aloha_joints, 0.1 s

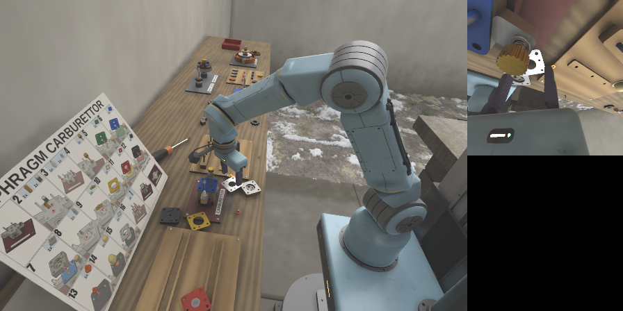R joints -19 31 -38 107 1 64 89, 511 -84 48, -10 -4 -99, 72 -69 -4, 56. Torso joints 432. Camera 450 539 579, 5 -80 -60, -99 -13 8
[-0.328, 0.536, -0.671, 1.865, 0.015, 1.115, 1.550, 0.78, 0.432]

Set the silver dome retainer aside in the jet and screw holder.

[-0.321, 0.552, -0.664, 1.893, 0.047, 1.069, 1.553, 0.78, 0.432]
